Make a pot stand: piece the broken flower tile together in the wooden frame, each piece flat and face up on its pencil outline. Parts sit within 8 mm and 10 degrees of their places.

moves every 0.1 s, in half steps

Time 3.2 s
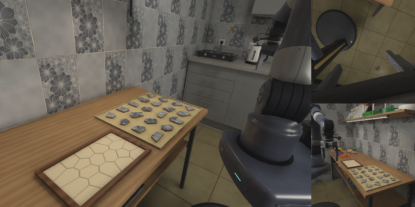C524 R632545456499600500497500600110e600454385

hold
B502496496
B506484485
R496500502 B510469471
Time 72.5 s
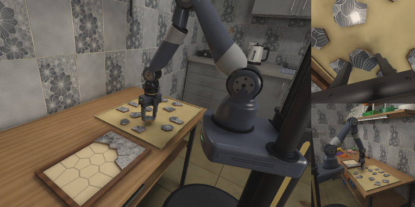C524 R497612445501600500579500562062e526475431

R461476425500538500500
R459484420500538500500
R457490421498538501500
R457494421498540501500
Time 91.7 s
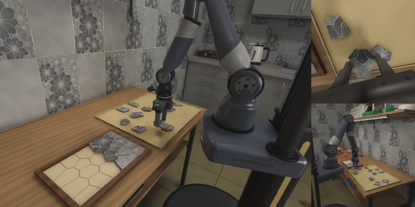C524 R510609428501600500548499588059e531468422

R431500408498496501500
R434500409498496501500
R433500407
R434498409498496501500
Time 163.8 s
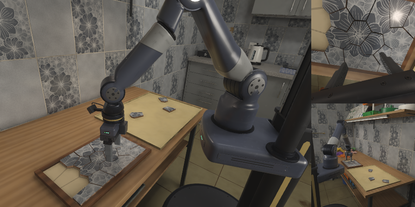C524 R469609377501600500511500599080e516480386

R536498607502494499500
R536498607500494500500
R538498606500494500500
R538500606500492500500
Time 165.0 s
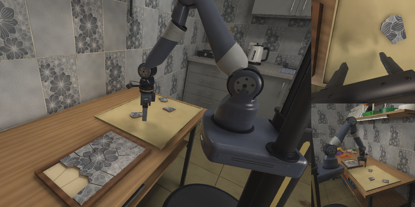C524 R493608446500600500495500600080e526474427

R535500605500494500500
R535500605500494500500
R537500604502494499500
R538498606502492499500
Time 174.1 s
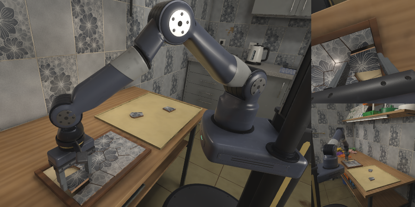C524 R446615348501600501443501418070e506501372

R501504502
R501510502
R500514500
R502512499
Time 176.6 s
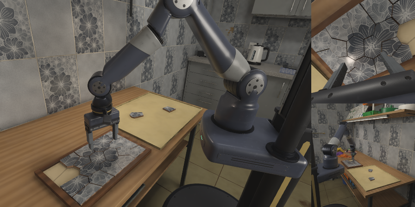C524 R457608385501600500426500433085e511485392

R530498607500514500500
R531500607500514500500
R531498605500514500500
R531498605502514499500
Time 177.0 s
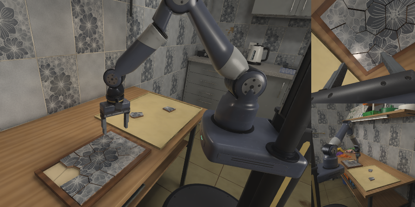C524 R464608411501600499418500442085e513481406

R531498605502514499500
R531500605500514500500
R530500603500514500500
R531500605502514499500
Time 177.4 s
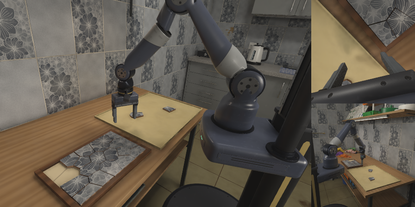C524 R470608433501600499413500452085e516480419

R531500605503512501500
R531504607501514502500
R531510605500514500500
R527518598502514499500
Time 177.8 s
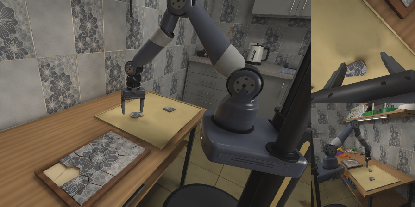C524 R476610456500600499408500461085e519481432

R524526586502514499500
R518532564500514500500
R512534536500514500500
R506526517502510499500
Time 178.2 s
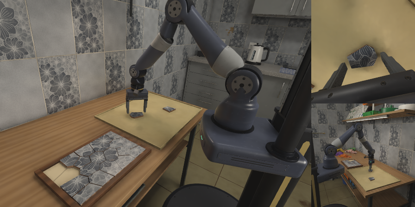C524 R480617468501600499404500471085e519487442

hold
hold
R502498499501500502500
hold
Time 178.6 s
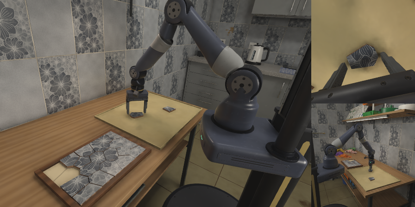C524 R480618468500600500404500471085e519488443

hold
R502508499
R502514499
R502510499
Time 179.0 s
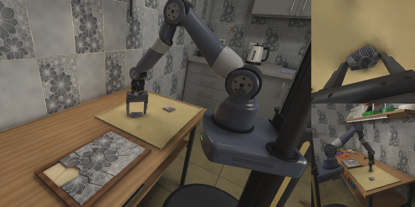C524 R480620468501600500404500471085e518490443

R500502500
hold
R502498499500500500485
R502498499
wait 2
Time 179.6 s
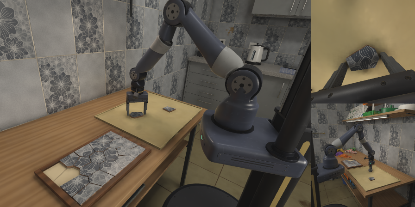C524 R480620468501600500404500471082e518490443

hold
hold
hold
R500486496500506500494
R497472488500512500500
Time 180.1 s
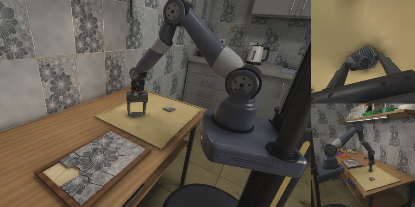C524 R480619468501600500404501473074e518489443

R490462474500522500500
R486460456500532500500
R481466445500538500500
R479476439500538500500
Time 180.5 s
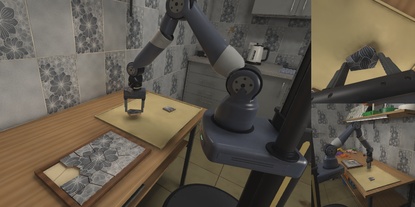C524 R477612460501600500400501494074e519483436

R477486436498538501500
R478488438498538501500
R475490437500538500500
R475494437500538500500
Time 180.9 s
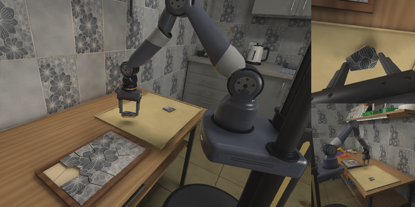C524 R471609446501600500403501523074e517482427

R477496436500538500500
R477498436498538501500
R477498436498538501500
R477498436500538500500
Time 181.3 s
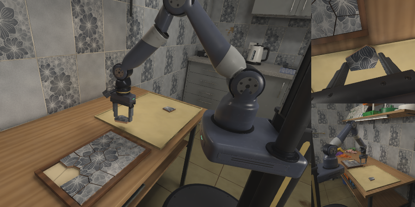C524 R466609432501600499413501549074e514482420

R477498436500538500500
R478498438500538500500
R475498437500538500500
R475498437501538502500
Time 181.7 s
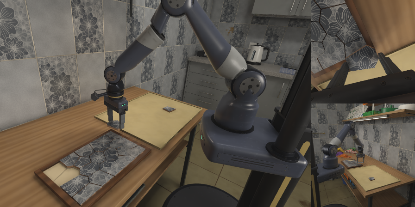C524 R460609418501600500431501572074e512483411

R477498436499538503500
R478498438498538501500
R478498438500538500500
R477498436500538500500
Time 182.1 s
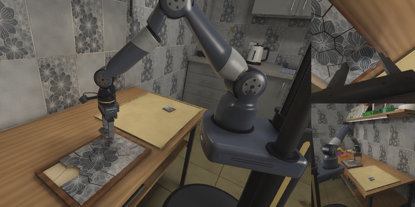C524 R455609404501600500454500589074e509485403

R478498438498536501500
R479498439498536501500
R476498438500538500500
R475498437500538500500
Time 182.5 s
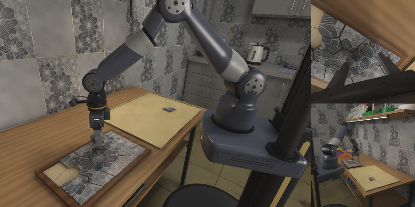C524 R450609392501600500477500597074e507488396

R477500436501538502500
R478500438499538503500
R479498439498538501500
R478500438500538500500
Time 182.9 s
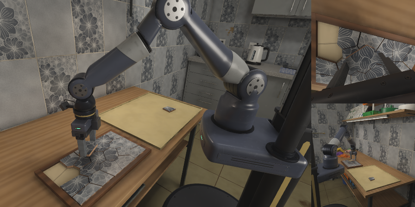C524 R444609377501600500509500600074e505493388

R475502437500538500500
R477504440498538501500
R479508439498538501500
R480512441501536502500
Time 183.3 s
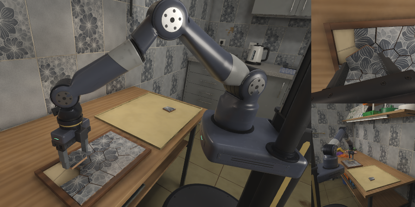C524 R439611363501600500538500593074e503500381

R484518455501534502500
R491520471498530501500
R496514486498518501500
hold
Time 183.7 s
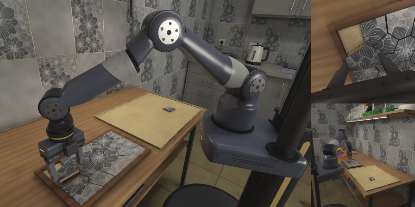C524 R436615356501600500555499583074e501506376

hold
R503498501500500500500
hold
hold
R503502501
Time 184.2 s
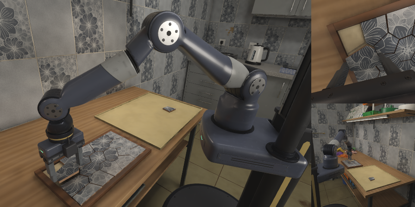C524 R436615355501600500556499583074e501506376

R502508499
R502512499
R501512502
R503508503
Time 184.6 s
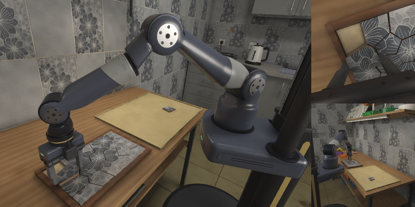C524 R436618355501600500556499583074e500508376

R505504502
hold
hold
hold
R503498501500498500510
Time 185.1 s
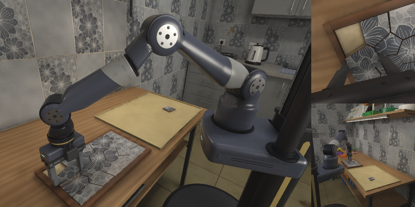C524 R436618355501600500556499583074e500508376

R503498501500498500507
R503498501500500500500
hold
R504490505500498500500
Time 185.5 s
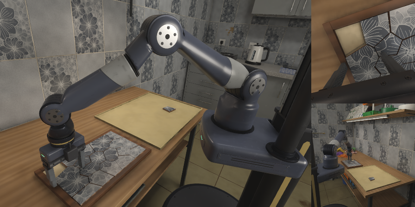C524 R436618355501600500556499583084e500508376

R506478508500492500500
R514466522500488500500
R527462540500482500500
R541466560500480500484
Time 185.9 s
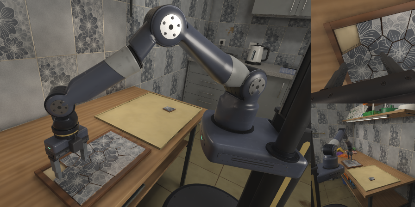C524 R439613360501600500548499588081e503501379

R550474576500478500500
R556482584500478500500
R558490588500478500500
R558494588500478500500
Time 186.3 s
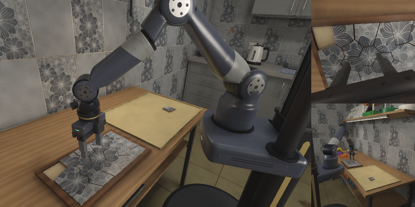C524 R449609375501600500535500594065e508489388

R561496589500478500500
R560498587500480500500
R558498588500480500500
R558498588500478500500
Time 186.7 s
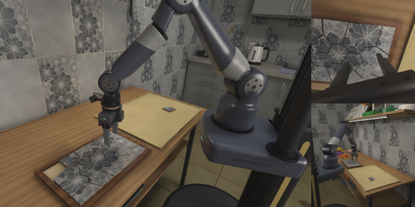C524 R464608396500600500517500599065e513481399

R557500586502478499500
R560500587502478499500
R557498586500480500500
R559498590500480500500
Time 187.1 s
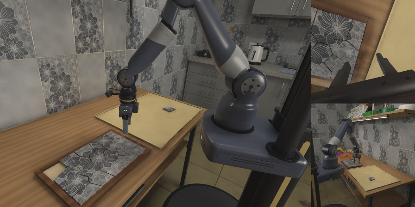C524 R476608415500600499501501600065e518476410

R558500588502478499500
R560500587502478499500
R560498587500478500500
R561498589500478500500
